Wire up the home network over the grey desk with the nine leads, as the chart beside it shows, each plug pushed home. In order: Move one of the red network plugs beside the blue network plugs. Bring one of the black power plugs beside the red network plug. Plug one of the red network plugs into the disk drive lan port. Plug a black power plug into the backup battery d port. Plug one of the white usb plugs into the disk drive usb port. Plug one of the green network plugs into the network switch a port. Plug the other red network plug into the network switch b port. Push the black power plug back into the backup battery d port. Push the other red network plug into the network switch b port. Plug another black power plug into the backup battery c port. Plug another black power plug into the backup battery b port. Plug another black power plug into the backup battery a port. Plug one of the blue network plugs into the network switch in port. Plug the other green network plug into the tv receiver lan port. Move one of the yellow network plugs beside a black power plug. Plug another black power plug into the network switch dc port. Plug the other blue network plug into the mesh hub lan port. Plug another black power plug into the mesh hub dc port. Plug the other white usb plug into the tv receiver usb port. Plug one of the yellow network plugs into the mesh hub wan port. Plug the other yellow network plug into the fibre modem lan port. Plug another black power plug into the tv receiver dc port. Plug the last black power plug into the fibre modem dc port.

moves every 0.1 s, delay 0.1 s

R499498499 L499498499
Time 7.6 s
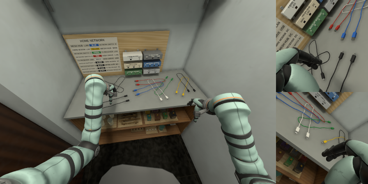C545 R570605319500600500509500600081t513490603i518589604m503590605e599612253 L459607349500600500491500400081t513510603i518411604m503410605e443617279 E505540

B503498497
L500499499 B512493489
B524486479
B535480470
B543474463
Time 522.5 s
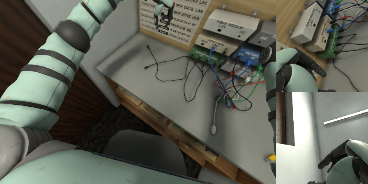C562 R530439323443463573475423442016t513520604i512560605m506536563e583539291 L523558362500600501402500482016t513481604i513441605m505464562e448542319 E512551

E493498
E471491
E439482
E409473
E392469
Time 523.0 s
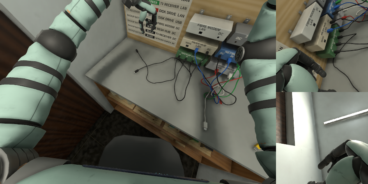C560 R516439326432464564484423439016t513520604i512560605m506536563e572540302 L503559364500600500406500467016t513481604i513441605m505464562e435543308 E503548

E395470
E418476
E451486
hold
hold
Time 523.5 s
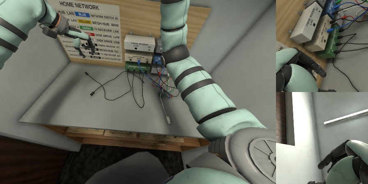C551 R473442321411464528512423438016t513520604i512560605m506536563e535542325 L445562350499600500429500429016t513481604i513441605m505464562e408546271 E476541

hold
hold
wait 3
R500498497501501501500
R500495495503504502500e501498500
R499491491505508504500e509492502
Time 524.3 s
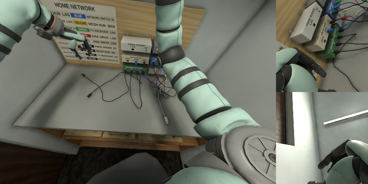C551 R472442321412462527513424437016t513520604i512560605m506536563e533543325 L443562349499600500431500428016t513481604i513441605m505464562e407546270 E475540

R500488487508511506500e511489502
R501487483512513508500e511487501
R501487476517515510500e517484501
R502491469521515512500e523481501
R503497461527514513500e528478500
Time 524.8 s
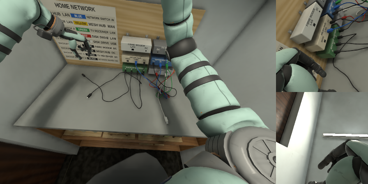C551 R472435313427442536506442419016t513520604i512560605m506536563e539535326 L443562349500600500431500428016t513481604i513441605m505464562e407546270 E475540

R502506454533512513500e533474498
R500521449540508510500e538472495
R499539451544505504500e540473492
R499558458547502497500e540475490
R501577472547498489500e541477487
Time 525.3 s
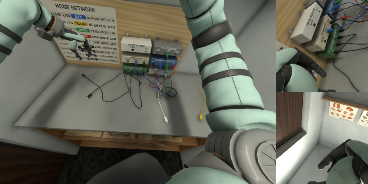C551 R473447287444418494496511401016t513520604i512560605m506536563e556523325 L443562350500600500431500428016t513481604i513441605m505464562e407546270 E475540

R507592489546496480500e542479484
R518601506542497471500e541481481
R532603522536498463500e540486480
R548598533529499458500e538490479
R562590538521501455500e536494478
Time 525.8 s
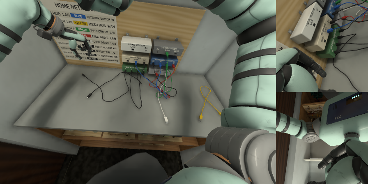C551 R483503287420478444525571435016t513520604i512560605m506536563e580514315 L443562350500600500431500428016t513481604i513441605m505464562e407546270 E475540

R571577536514504454500e533499479
R576564529508507455500e530502479
R575551520503509457500e526504481
R569540511498510461500e522506483
R561531505496510467500e519508485
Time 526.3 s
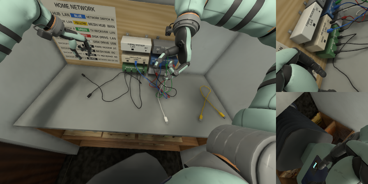C551 R523543304427551454567541438016t513520604i512560605m506536563e600515302 L443562350499600500431500428016t513481604i513441605m505464562e407546270 E475540

R551525500495509472500e515508488
R540518496494509476500e511506490
R529512494495507482500
R519508495496505487500
R511504496498503492500
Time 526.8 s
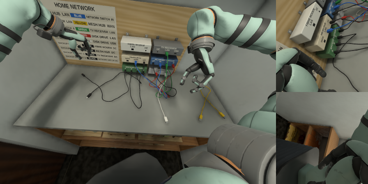C551 R548556304447573458565504424016t513520604i512560605m506536563e610520294 L443562350499600500431500428016t513481604i513441605m505464562e407546270 E475540

hold
hold
hold
hold
hold
R498498499
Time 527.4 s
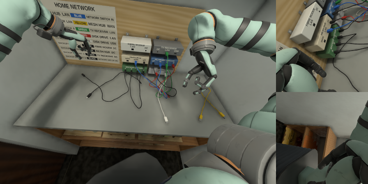C551 R550557303450575458564500423016t513520604i512560605m506536563e611521293 L443562350499600500431500428016t513481604i513441605m505464562e407546270 E475540

hold
hold
hold
R499505499500496500500
R499513500499491501500
R498522500499485501500
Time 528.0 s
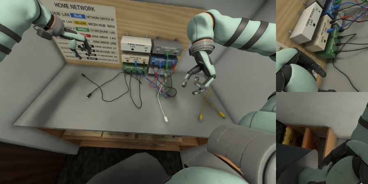C551 R549558304451575457566500425016t513520604i512560605m506536563e610520294 L443562350499600500431500428016t513481604i513441605m505464562e407546270 E475540

R498529500499480501500
R498533500498478501500
R497535499498477501500e472495525
R497536500499476501500
R498535500499476501500
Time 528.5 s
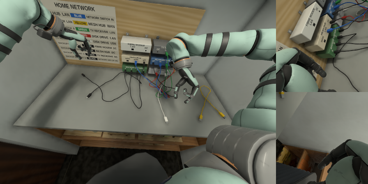C551 R549575304469572438589499455016t513520604i512560605m506536563e599518305 L443562350499600500431500428016t513481604i513441605m505464562e407546270 E475540

R498536499499476501500
R497536499499476501500
R497537499499479501500
R498537499500483500500
R499535499500487500500
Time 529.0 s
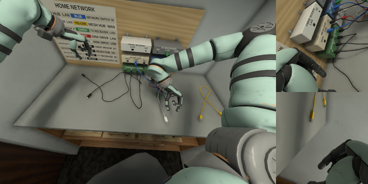C551 R549597304499568427600500499016t513520604i512560605m506536563e582523318 L443562350499600500431500428016t513481604i513441605m505464562e407546270 E475540

R499531499500491500500
R499524499501494501500
R499516499501496501500
R499507499500498500500
R500501499
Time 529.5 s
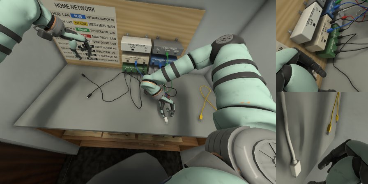C551 R549613304512568427599500516016t513520604i512560605m506536563e573532324 L443562350499600500431500428016t513481604i513441605m505464562e407546270 E475540

hold
hold
R501504499501501500500
R501510499501503500500
R501514499501504501500
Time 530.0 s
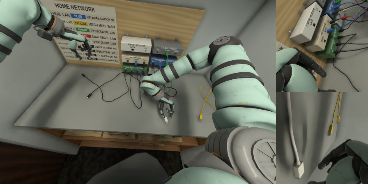C551 R549615304512568428599500516016t513520604i512560605m506536563e573533324 L443562350499600500431500428016t513481604i513441605m505464562e407546270 E475540

R501514499501503501500
R501511499
R500508499
R500504499
hold
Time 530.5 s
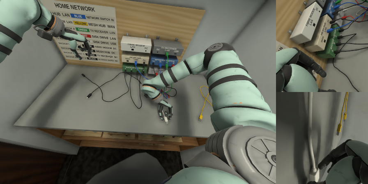C551 R549622304509569428599500512016t513520604i512560605m506536563e573539325 L443562350499600500431500428016t513481604i513441605m505464562e407546270 E475540

hold
Rt500502500i500497500
Rt500504500i500495500
R500499499500501499500
Rt501504500i501494500
R500499498500500500500t501503500i501494500
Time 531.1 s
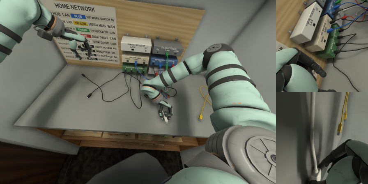C551 R549623304508569428599500511011t512523604i512557605m506536563e573539325 L443562350499600500431500428016t513481604i513441605m505464562e407546270 E475540

Rt501503501i501494500
Rt501503500i501493499
R500497499t500504500i501492499
R500489499t500506500
R500479499500501500500t501504499i501497499
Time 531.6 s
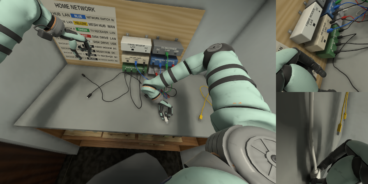C551 R549622304508568428599500511006t512525605i513551606m506537563e573539325 L443562350499600500431500428016t513481604i513441605m505464562e407546270 E475540

R501470500500507500500t501509497i501493497m500500498
R502465502500515500500t502512496i502489496m500500497
R503465504499521500500t501511496
R503467505499525500500i502488496m500500497
R503468505499527500500t501511497
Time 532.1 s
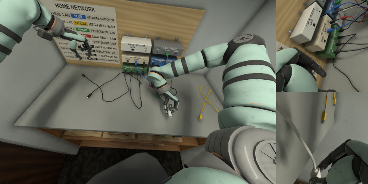C551 R550605306489569428599500486004t513527604i513551605m506537560e583530320 L443562350499600500431500428016t513481604i513441605m505464562e407546270 E475540

R504469504499528500500m500500497
R504468504500528500500
R503468504500528499500
R503468504499527499500i502489496m500500497
R503468503499527500500
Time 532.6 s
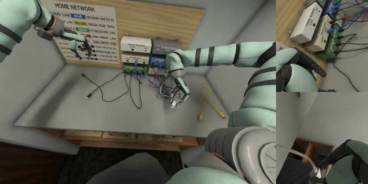C551 R551588310454569444578500437004t513527604i513550605m506537557e600525307 L443562350499600500431500428016t513481604i513441605m505464562e407546270 E475540

R502468503499528500500
R502468503499528500500m500501498
R502468503500528500500
R502468503500527500500
R502469503499527501500
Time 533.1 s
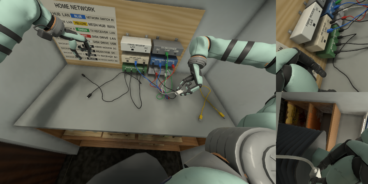C551 R551571313432569475535501406005t513526605i514550605m506538553e614525291 L443562350499600500431500428016t513481604i513441605m505464562e407546270 E475540

R501471505500527501500e515509475
R502475508500527500500
R503481511499527500500
R504488517499527501500
R505493521500527501500
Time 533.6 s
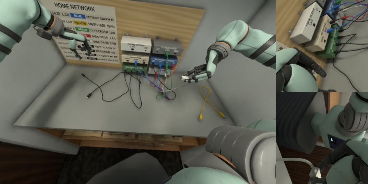C551 R553558320428569512483500401005t513526605i514550605m506538553e622530277 L443562350499600500431500428016t513481604i513441605m505464562e407546270 E475540

R505496523501527500500
R505497525501528500500e504507490
R505498525500528500500e503507492
R505499525500527500500e503505492
R504499526501527500500
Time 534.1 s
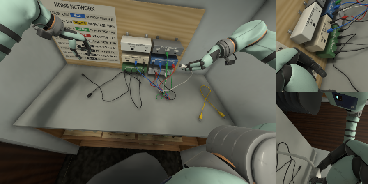C551 R556557335444569546436499423005t513526605i514550605m506538553e625533270 L443562350499600500431500428016t513481604i513441605m505464562e407546270 E475540

R504499526501528500500
R504501525501528499500
R503502525501527499500
R502502525501527500500
R503504525501528500500e498494505
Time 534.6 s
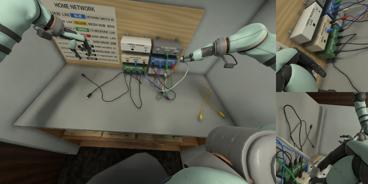C551 R560558352475569568406499466005t513526605i514550605m506538553e625533267 L443562350499600500431500428016t513481604i513441605m505464562e407546270 E475540

R502506526501526499500t502512497i501490497e496492511
R502508526501522499500
R500512524501513499500
R500514520501505499500
R500513515
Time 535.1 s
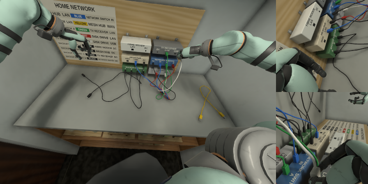C551 R562564367502569573400499503004t513527605i513551606m506538553e623528273 L443562350499600500431500428016t513481604i513441605m505464562e407546270 E475540

R500510511
R500504506
hold
hold
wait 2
R500499503499499500500
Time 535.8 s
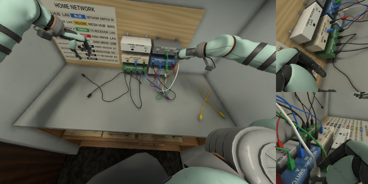C551 R562568371503568573400500504004t513527605i513551606m506538553e621528278 L443562350499600500431500428016t513481604i513441605m505464562e407546270 E475540

R500498508498498500500
R499497509497497500500
R499497508497498500500
R499497507499499500500
R499497505
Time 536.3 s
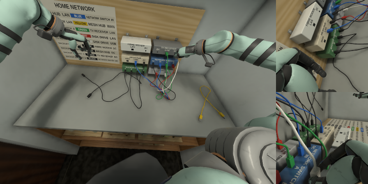C551 R562568375500571570400500500004t514527605i513551606m506538553e619527282 L443562350499600500431500428016t513481604i513441605m505464562e407546270 E475540

R500498503
R500498501
R500498501
R499498501
R499498501
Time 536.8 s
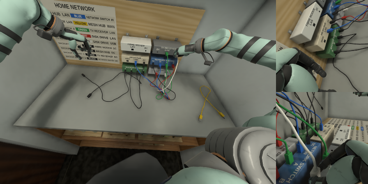C551 R562568378500571570400500500004t514527605i513551606m506538553e618527284 L443562350499600500431500428016t513481604i513441605m505464562e407546270 E475540

R500498501t500510496i502488496
hold
hold
hold
hold
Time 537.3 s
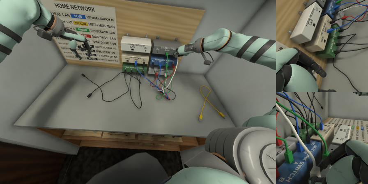C551 R562568379500571570400500500005t514527604i514551606m506538553e618527285 L443562350499600500431500428016t513481604i513441605m505464562e407546270 E475540

R500498501t500518494i503481493m500500501
R500498503t501527488i505473486
R500498503t502528487i504472485
R500498503t502528487m500500499
R500498504
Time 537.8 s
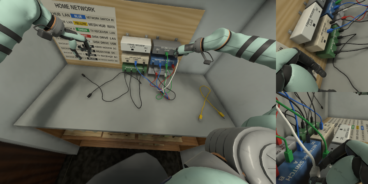C551 R562568380500572570400500500004t514528604i514550605m506538554e617526286 L443562350499600500431500428016t513481604i513441605m505464562e407546270 E475540

R501499505
hold
hold
R500499505t502529486i506471484
R500499506t502530486
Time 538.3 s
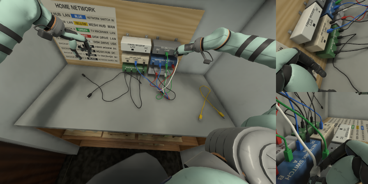C551 R563568381500572570400500499003t514528604i514550605m506538553e617526287 L443562350499600500431500428016t513481604i513441605m505464562e407546271 E475540

R500500506t501530485
R500500507
R500500507
R501499505
hold
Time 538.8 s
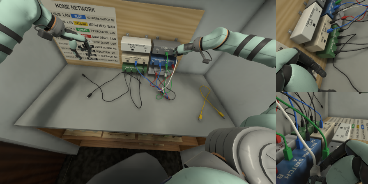C551 R562568382500572570400500500003t515528604i513550605m506538553e616526288 L443562350499600500431500428016t513481604i513441605m505464562e407546271 E475540

hold
Rt500529486i506470483
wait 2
R500499502
R500499499
R499499497
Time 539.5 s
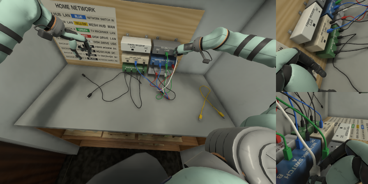C551 R562568382500572570400500500003t515528604i514550605m506538553e616526288 L443562350499600500431500428016t513481604i513441605m505464562e407546271 E475540

R499498495
R499498495
hold
hold
Rt500523490i504476488
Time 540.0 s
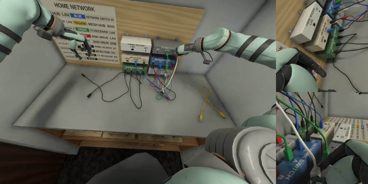C551 R562568380500571570400500500003t513528604i513550605m506538553e617526286 L443562350499600500431500428016t513481604i513441605m505464562e407546269 E475540

Rt500508497i501491497
Rt501500500i500501500
Rt501499500i500501500
Rt501499500i500501500
Rt501498500i500502500
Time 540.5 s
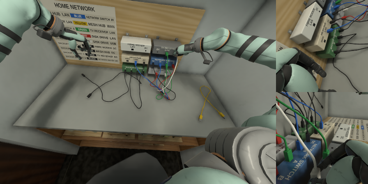C551 R562568380500571570400500500007t513525604i513552606m506538553e617526286 L443562349499600500431500428016t513481604i513441605m505464562e407546270 E475540

Rt500495500i499506500m500500501
Rt500493500i500507500m500500502
Rt500495500m500499506
Rt500498500
R500497498m499500505
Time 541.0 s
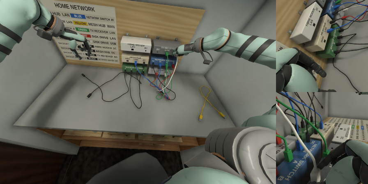C551 R562568380500571570400500500016t513519604i513559606m506537557e617526286 L443562350499600500431500428016t513481604i513441605m505464562e407546270 E475540

R500491495m499500504
R499484491
R499479482501500500500
R499477475m500500501
R499479476m500500501
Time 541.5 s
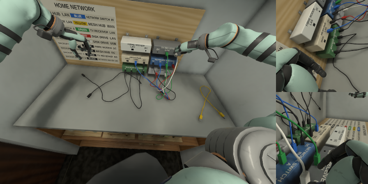C551 R562561374500571571400500500017t513519604i513560606m505537561e619526282 L443562350499600500431500428016t513481604i513441605m505464562e407546270 E475540

R499485482
R499492491
hold
R499499499
hold
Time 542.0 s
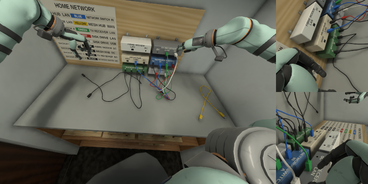C551 R562556369500571571400500500017t513519604i513560606m505537562e622527277 L443562350499600500431500428016t513481604i513441605m505464562e407546270 E475540

B499501499
B495508490
B487520473
B479532457
B475539449
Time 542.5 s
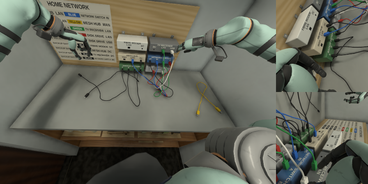C551 R561557368500571570400500500017t513519604i513560606m505537562e621527277 L442562349499600499431499428016t513481604i513441605m505464562e406546267 E475540

B475539449
B479532458
B487520474
hold
hold
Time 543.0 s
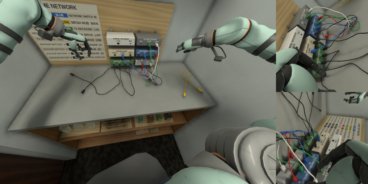C550 R562556370500570571400500500017t513519604i513560606m505537562e622527281 L443562351500600501431500428016t513481604i513441605m505464562e408546273 E475541

hold
hold
hold
hold
hold
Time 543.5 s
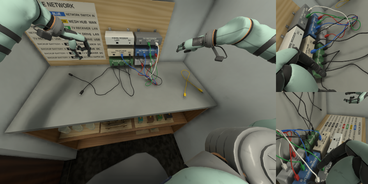C551 R562556369500571571400500500017t513519604i513560606m505537562e622527277 L443562350499600500431500428016t513481604i513441605m505464562e407546270 E475540

R500500501
hold
hold
hold
R498495499501500501500
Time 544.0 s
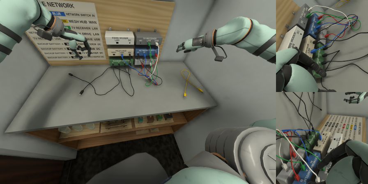C551 R562556369500571571400500500017t513519604i513560606m505537562e621527276 L443562350499600500431500428016t513481604i513441605m505464562e407546270 E475540

R495491503503500504500
R493486508506500508500
R493479511508501511500
R494472515511502514500e497496504
R497467519513505517500e497495505
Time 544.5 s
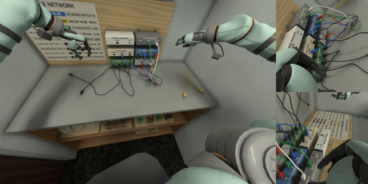C551 R559549373491563577401486500017t513519604i513560606m505537562e621527277 L443562350499600500431500428016t513481604i513441605m505464562e407546270 E475540

R503463524515510518500e497497506
R512460528516515519500e497497506
R524462530514520519500e497499506
R536466531512525517500e496497507
R546474529509530515500e496498507
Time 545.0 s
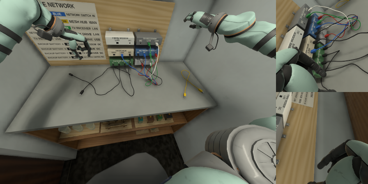C551 R567529390497538592414452517017t513519604i513560606m505537562e620525279 L443562350499600500431500428016t513481604i513441605m505464562e407546270 E475540

R556485525504535513500e496499509
R562499518497537510500
R562512509491536507500
R559524500485534505500
R551531491480531504500
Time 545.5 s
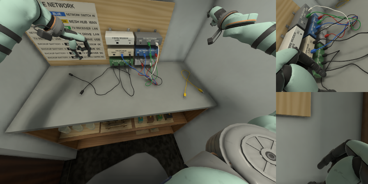C551 R601529400546545576452441564017t513519604i513560606m505537562e618524282 L443562350499600500431500428016t513481604i513441605m505464562e407546270 E475540

R541535484476527502500
R532536479474521501500
R523533476474516502500
R515527475476512502500
R509522478479509502500
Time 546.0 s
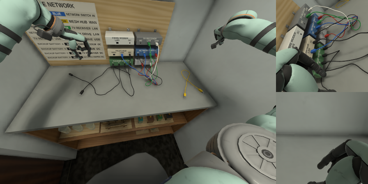C551 R620550389566571525487477597017t513519604i513560606m505537562e617524284 L443562350499600500431500428016t513481604i513441605m505464562e407546270 E475540

R505516482483506501500
R502510487488503501500
R501504492494501501500
hold
hold
